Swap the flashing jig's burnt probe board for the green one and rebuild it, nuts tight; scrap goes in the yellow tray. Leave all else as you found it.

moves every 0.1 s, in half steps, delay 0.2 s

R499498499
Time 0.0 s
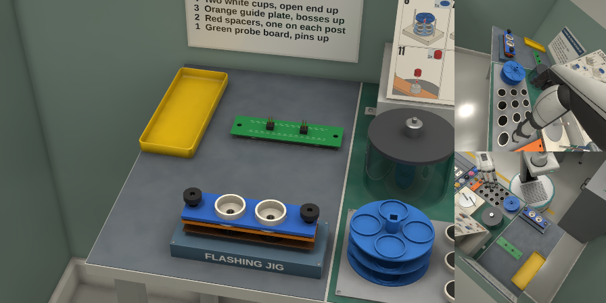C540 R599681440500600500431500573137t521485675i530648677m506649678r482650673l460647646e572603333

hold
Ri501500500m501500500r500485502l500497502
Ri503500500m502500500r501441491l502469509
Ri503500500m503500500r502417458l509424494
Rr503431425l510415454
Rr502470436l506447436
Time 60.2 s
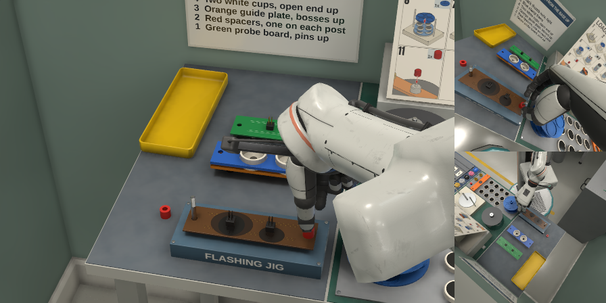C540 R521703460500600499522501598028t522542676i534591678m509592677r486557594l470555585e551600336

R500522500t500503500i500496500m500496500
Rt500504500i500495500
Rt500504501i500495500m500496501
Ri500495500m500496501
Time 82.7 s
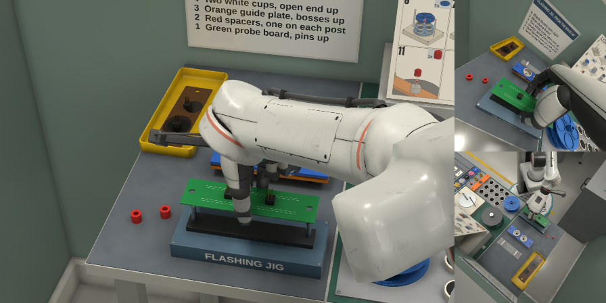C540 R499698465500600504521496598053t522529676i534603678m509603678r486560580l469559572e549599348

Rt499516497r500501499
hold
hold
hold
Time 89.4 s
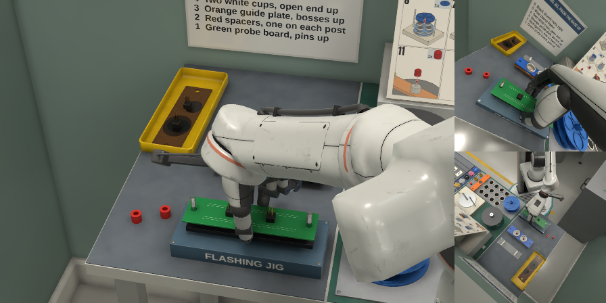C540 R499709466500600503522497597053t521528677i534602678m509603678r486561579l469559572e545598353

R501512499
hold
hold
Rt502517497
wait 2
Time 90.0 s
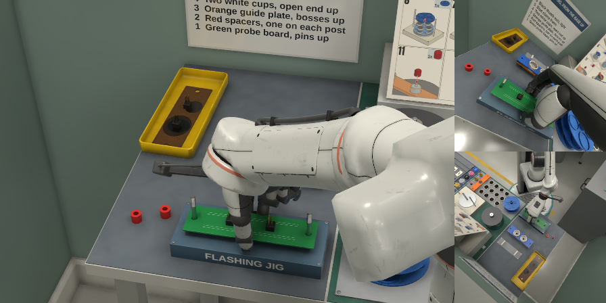C540 R499712466500600503522497597053t521528677i534602678m509603678r486561579l469559572e545598354

Rt501509499i499496499m500496499
Rt499500500i500499500m500499500
Rt500499500i500501500m500501500
Rt500498500i500501500m500502500
Rt500498500i500502500m500502500
Rt500497500i500503500m500503500
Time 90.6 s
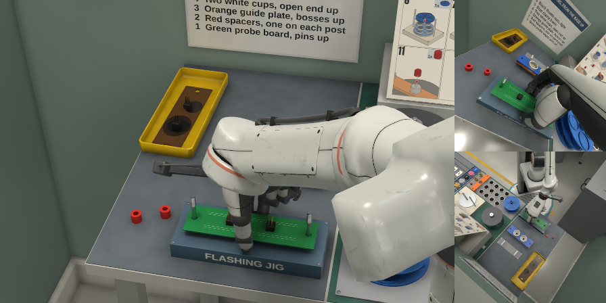C540 R499712466500600503522497597056t521527677i534604679m509604678r486561579l469559572e545598354

Rt500494500i500507500m500505500r500498505l501498504
Rt501493500i500505500l500498504
Rr500496506l501497508
R500494500r500499507l500499505
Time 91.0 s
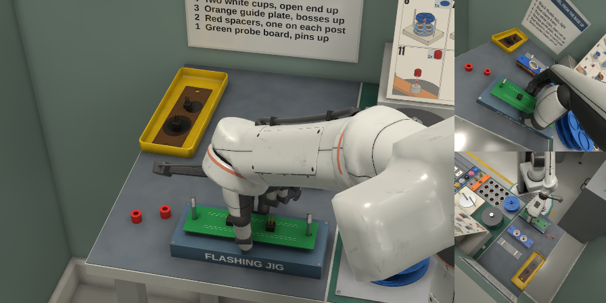C540 R499712466500600503522497597065t521524677i534609679m509609678r486559582l469558574e545598354

R500480500r500499506l501500505
R500460500t500502500r500501505l501500502
R500440500t500503500r500500503l501500502
R490432501t500505500i499494500m500495500r500500503l501499503
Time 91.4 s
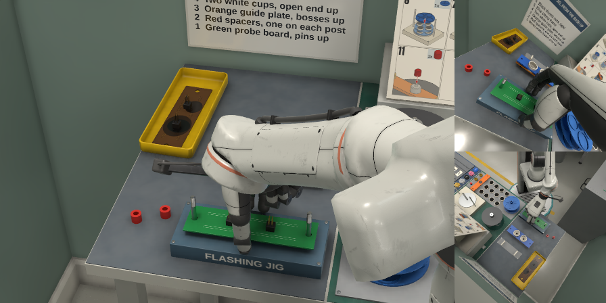C540 R499709466500600503522497597070t522519677i534610679m509610678r486557590l469556581e546598352

R469438509t500510500i499488500m500489500
R445454518t500512500i500486500m500487500
R421472528t500511500i500487500m500487500
R402486533t500510500m500494500
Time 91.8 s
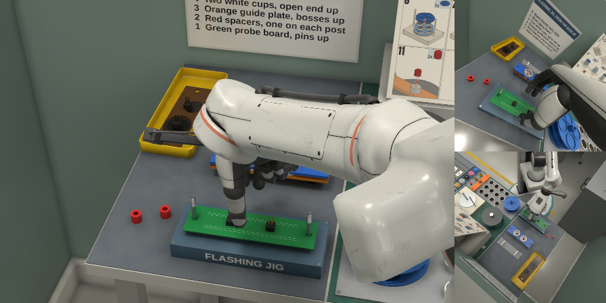C540 R495696467500600503522497597053t522527677i534602679m509602678r486557594l470555584e546598352

R395496534t500501499i500497499m500499499
R398506531t500504499i500496499m500496499r500500499l500500499
R402524530t500502500i500499500m500497500r499500500l500500501
R414542527499498501500r500500501l500500501
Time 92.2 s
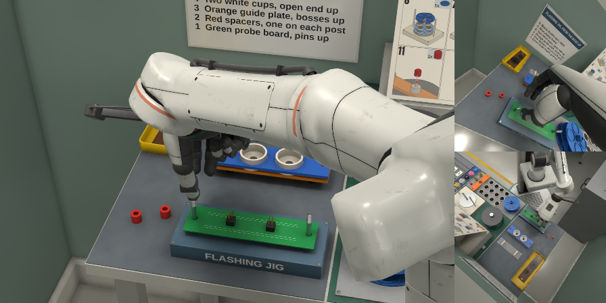C540 R473693474501600503523497597035t522537676i534592678m509594678r486557594l470555584e534600366

R426560523497498503500t499503500i500501500r500500501
R446562517t500504499i500498499m500498499r500500499l500500499
R467548510t500502500i500501500m500501500r500500499
R483528506500500503500i500501500m500501500
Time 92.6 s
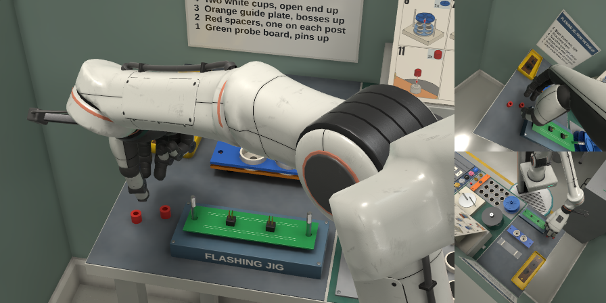C540 R455704479501600501522499598029t521540676i534591678m509591678r486557594l470555585e520605378

R494510503l501500500
hold
hold
hold
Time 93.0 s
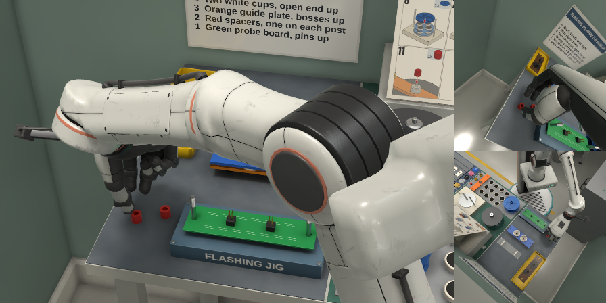C540 R451709481501600500522500598029t522542676i534591678m509591678r486557593l470555584e518607380

hold
hold
hold
R500512497
R500526497
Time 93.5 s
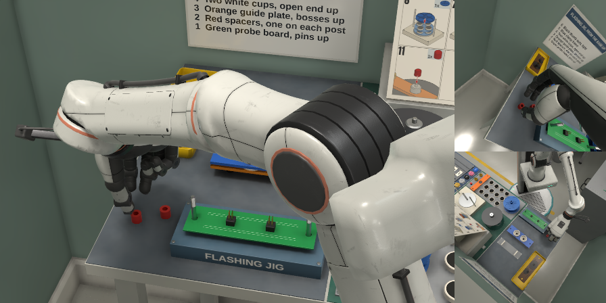C540 R451709481500600500522499598029t522542676i534591678m509591678r486557593l470555584e518607380

R500536497
R501536496
R503532497
R501522499t500502500i500498500m500497500
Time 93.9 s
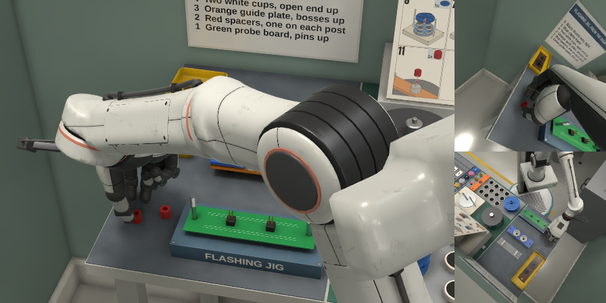C540 R451717480500600500522500598029t522542676i534591678m509591678r486557593l470555584e516608382

R501508499501498501500t500505500i500496500m500495500
R501500499i500496500m500495500
R503498500500500500500t500504500i500495500m500495500
Rt500504500i500495500m500495500
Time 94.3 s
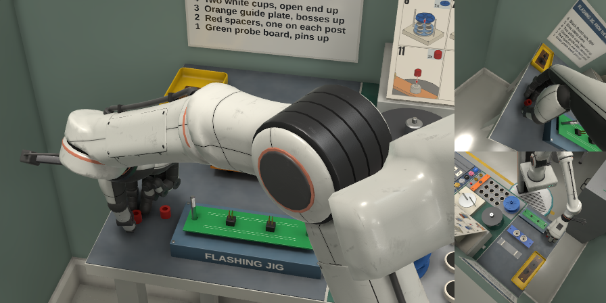C540 R451719480500600501521499598021t522545676i534588678m509587678r486557593l470555584e516608382

Ri500495500m500495500
Rt500504500i500495500m500495500
Rt499504500i500495500m500495500
Rt499501500i500495500m500495500
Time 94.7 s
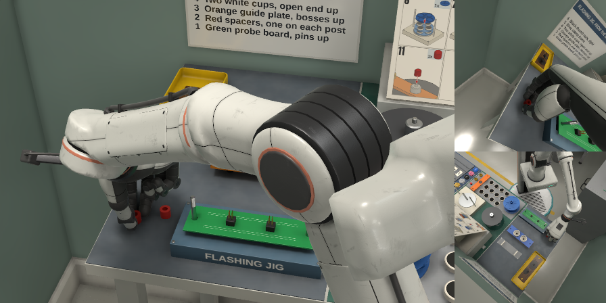C540 R451720480500600501521499598011t522549677i534582678m509581678r486557593l470555584e515609382

Rt499499500i500497500m500500499
Rt500505498i499499499m500498498
Rt501510497i499499499m500497498r500501497l500501497
Rt501511497i499498498m500496498r500500496l501500496
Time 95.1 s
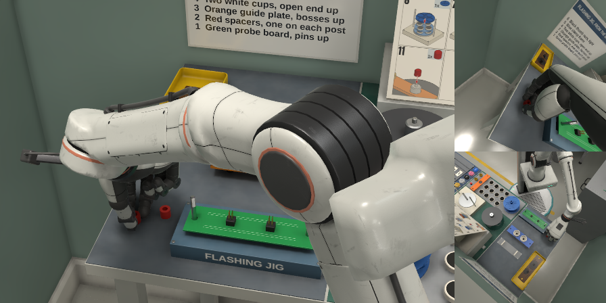C540 R451719480500600501521499598009t521549677i534578678m509579678r486557593l470555584e515609382

R501494499t501507498i499497499m500496499r500500496l501501496
R501480499r500500496l501501496
R501460499r500500496
R501434499t501507498r500501496l500501497
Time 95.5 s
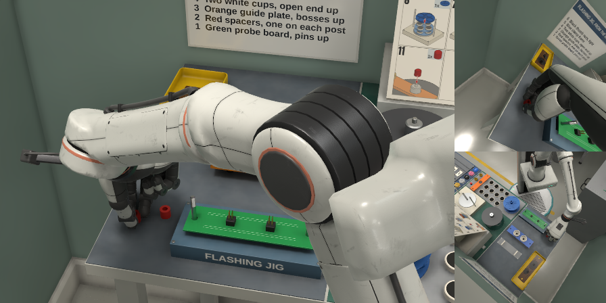C540 R451718480500600501521499598008t522551676i533580678m509579678r486557588l470557579e516608382

R503414500r500501496l500501497
R513406499t500508498i499496499r500501496l500501497
R528418491t500509498m499495498r499501496l500501497
R557440483i499495498l500501497
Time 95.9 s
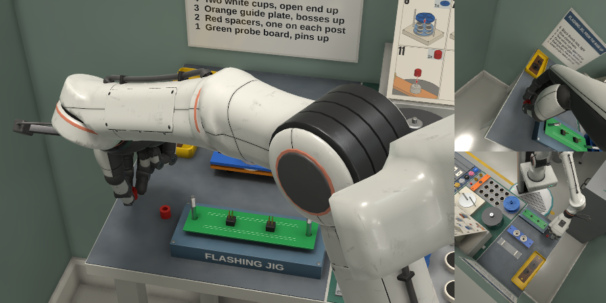C540 R452701480500600501521499598008t522551676i533580678m509579678r486558583l470558575e521605377

R585464477r499502498l500501498
R602484472t501509497r500502498
R612494467
R615498467
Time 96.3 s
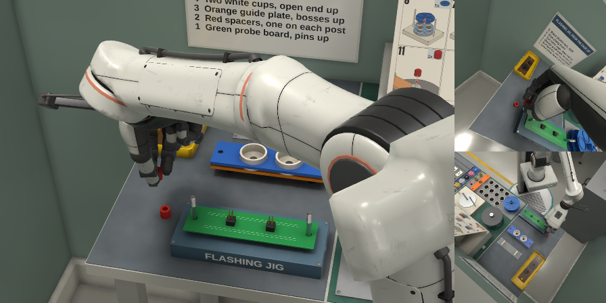C540 R468692475500600501521499598007t522551676i533579678m509579678r486560580l469559572e533600367

R612498467
R615498467
R610500469
R599502472
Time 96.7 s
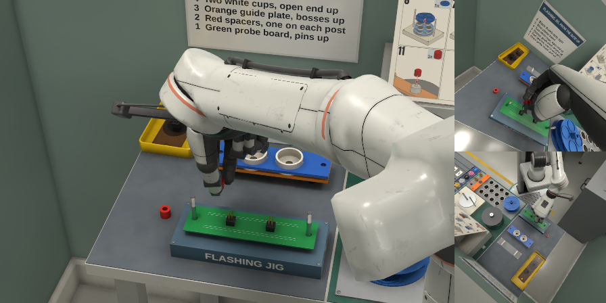C540 R493692468499600501521499598007t522551676i533579678m509579678r486560580l469559572e546598352

R586506476
R575510479
R566514482
R551514486
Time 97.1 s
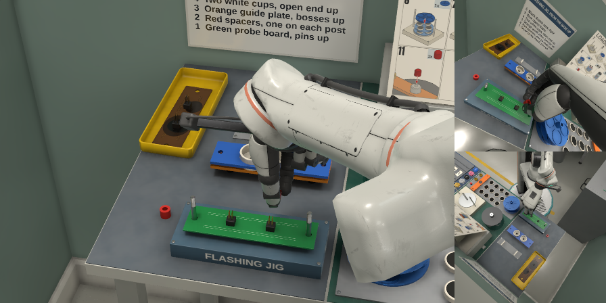C540 R513693463499600501521499598007t522551676i533579678m509579678r486560580l469559572e552600338

R540512489
R523506494
R507500499
Rt500508498i500496499r499501499
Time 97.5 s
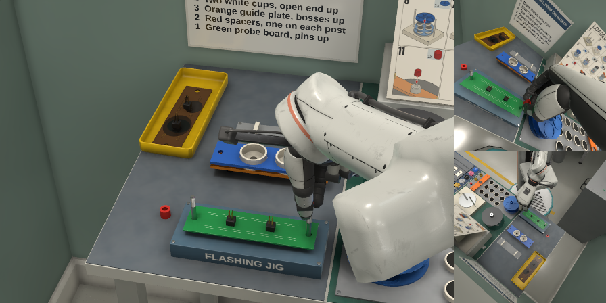C540 R522696461500600501521500598007t522551676i533579678m509579678r486560580l469559572e552601333

Rt500506499i500497499m500496498
Rr500501500
hold
Rt500507498
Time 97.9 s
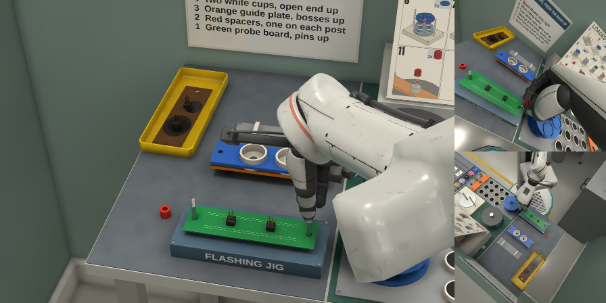C540 R522696461500600501521499598007t522550677i534579678m509579678r486561580l469559572e552601333

hold
hold
R500504500t500508498
R501508501
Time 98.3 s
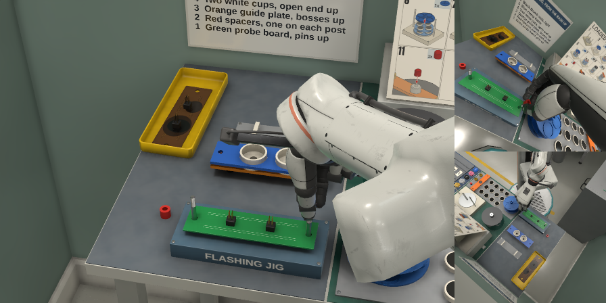C540 R522696461500600501521499598007t522551677i534579678m509579678r486561580l469559572e552601334

R501512501
R500512500i499496499
R501510499t500509497
hold
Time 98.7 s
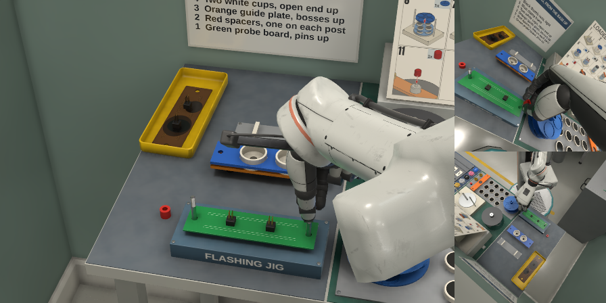C540 R522698461500600500521500598007t521551677i534579678m509579678r486561580l469559572e551601334

Rm500495498
hold
hold
R500510500t501509497
R500520500
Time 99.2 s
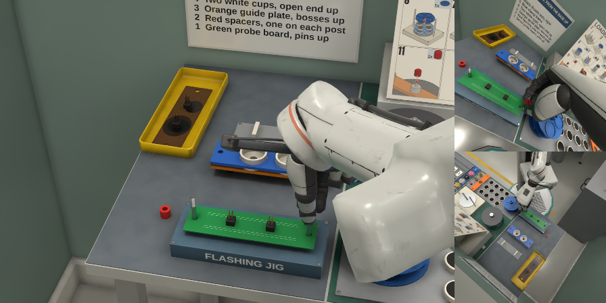C540 R522699461500600500521500598007t521551676i534579678m509579678r486561580l469559572e551601334

R500522500
R500516500
R500508500
hold
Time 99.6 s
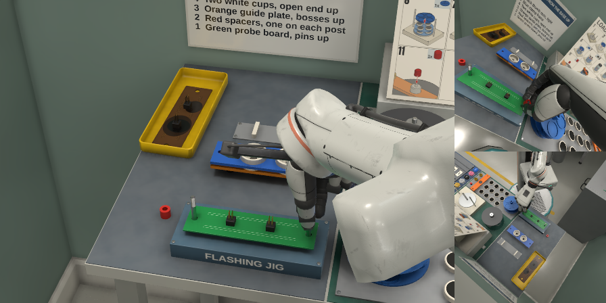C540 R522702461500600500521500598007t522551676i534579678m509579678r486561580l469559572e551600336

hold
R500512500
R500526500
R501528501
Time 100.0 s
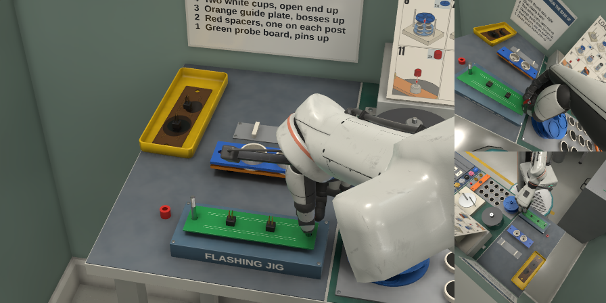C540 R522703461500600501521499598007t522551676i534579678m509579678r486561580l469559572e551600337

R500520500
R500512500
hold
hold
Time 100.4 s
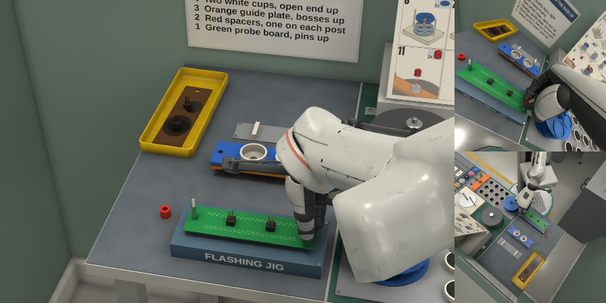C540 R522709461500600500521500598007t522551676i534579678m509578678r486561580l469559572e550600339

R501500499t500507499i499497499m500497499
Rt500502500i500499500m500499500
Rt500499500i500501500m500501500
Ri500501500
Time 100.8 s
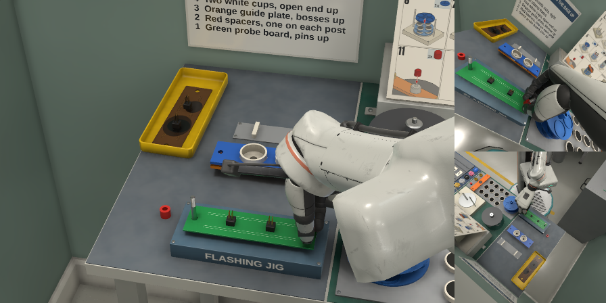C540 R522709461500600501521499598008t522550677i534579678m509579678r486561580l469559572e550600339

Rt500498500i500502500m500502500
Rt500498500i500503500m500503500
Rt500494500i500508500m500508500r500499502l500499502
Rt500493500m500508500r500500505
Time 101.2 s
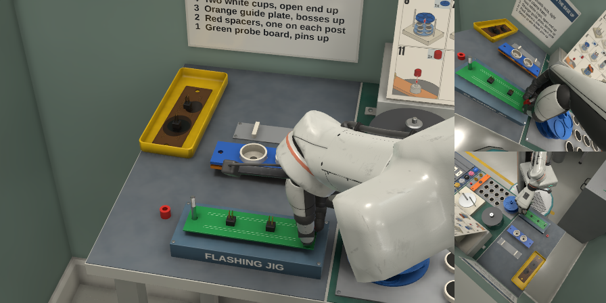C540 R522709461500600501521499598011t522549677i534581678m509580678r486561580l469559572e550600339

Rt500493500m500505500r500499506l501497507
R499494499t500495500r500499504l501499504
R499480499t499500500r500495506l501498507
R500460500t500504500r500497507l501499506
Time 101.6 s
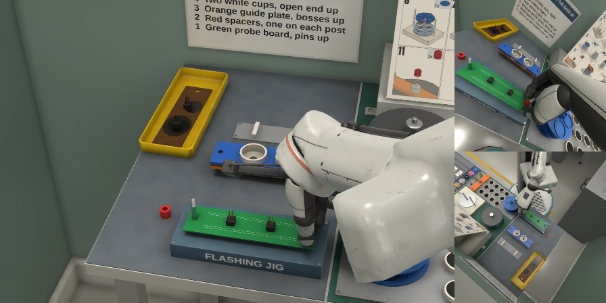C540 R522709460500600500521500598026t521541676i534588678m509588678r486560585l469557577e550600339

R501440501r500499506
R497432503t501500500i500503500m500503500r500500503
R486446506t500498500r500500502l500500501
R467468513
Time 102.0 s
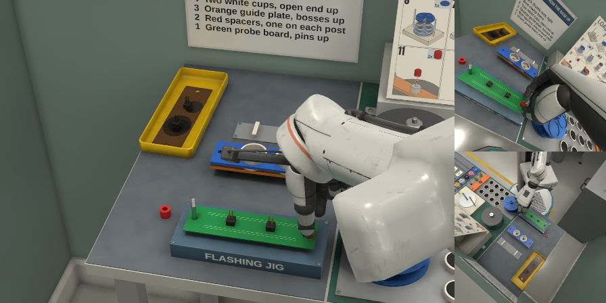C540 R522699461500600501521499598023t521544676i534588678m509588678r486557593l470556584e552601334

R442486524
R419496533
R405500538
R400502541
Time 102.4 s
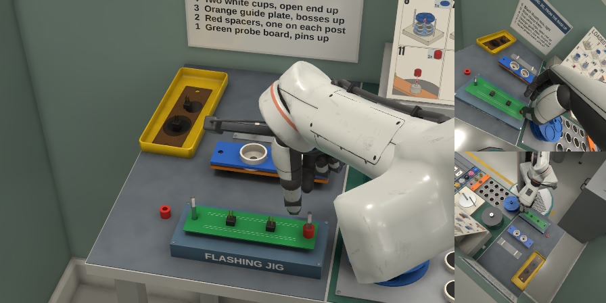C540 R510692465500600501522499598028t521542677i534591678m509591678r486557594l469555585e550599342

R398500543
R397500541
R398500540
R401502540
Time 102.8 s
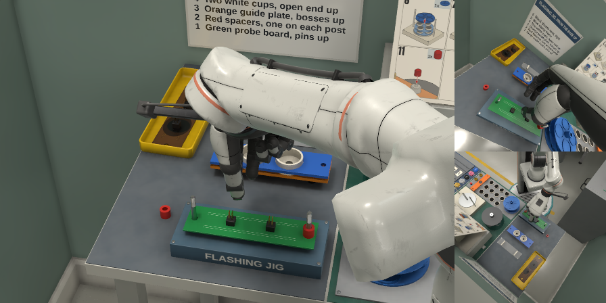C540 R490693473501600500522500598028t521542677i534591678m509591678r486557594l469555585e541599359

R412512537
R426530528
R452554517
R475566509
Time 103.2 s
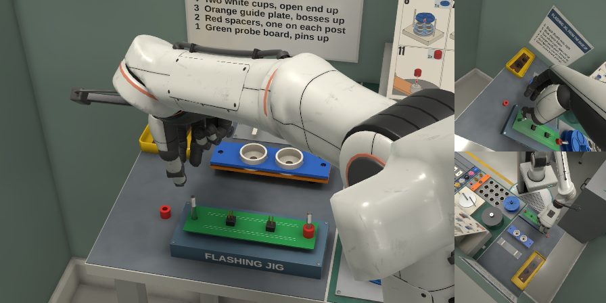C540 R469695481501600500522500598028t521542677i534591678m509591678r486557594l469555585e529602373

R493556501
R500538497
R503518497
hold
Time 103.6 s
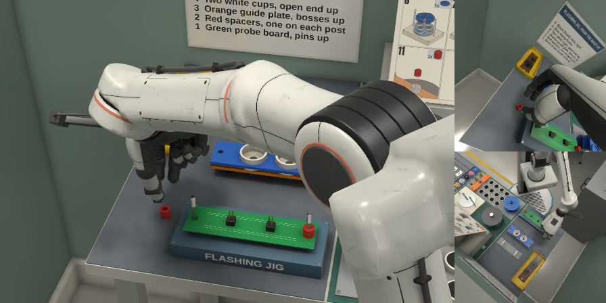C540 R463708483501600500521500598028t521542677i534591678m509591678r486557594l469555585e524604378

hold
hold
hold
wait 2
R501510499
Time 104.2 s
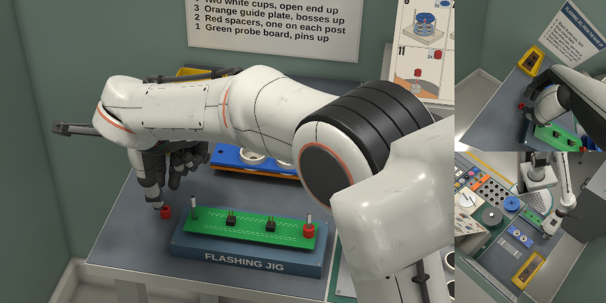C540 R463709483500600501521499598028t521542677i534591678m509591678r486557594l469555585e524604378

R501524499
R500536497
R500538497
R503530497
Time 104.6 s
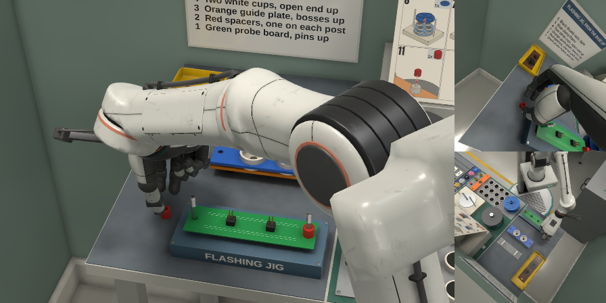C540 R463714483500600500521500598028t521542677i534591678m509591678r486557594l469555585e523605379

R503520497t500503500i500496500m500497500
R501510499t500505500i500494500m500494500
Rt500505500i500494500
Rt500504500i500494500m500494500
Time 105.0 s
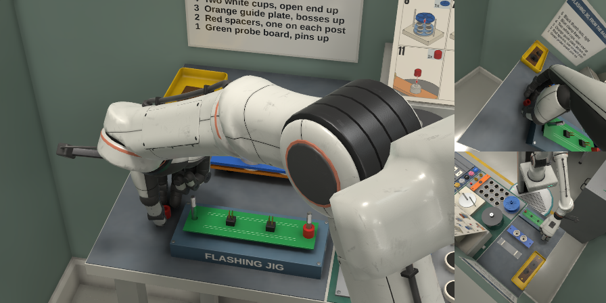C540 R463719483500600501521499598023t522544677i534588678m509588678r486557594l469555585e521606381

Rt500504500i500494500m500494500
Rt500504500i500494500m500494500
Rt500504500i500494500m500494500
Rt499500500i500493500m500499500
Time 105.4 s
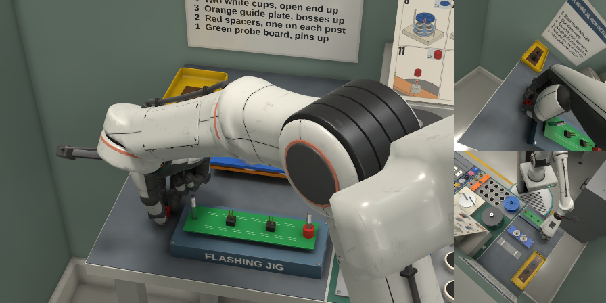C540 R463719483500600501521499598010t522549677i534580679m509581678r486557594l469555585e521606381

Rt500503499i499498499m500498499
Rt500507498i499498498m500497498r500501498l501500498
Rt501509497m500496498r500500496l501501496
Rt501508498r500500496
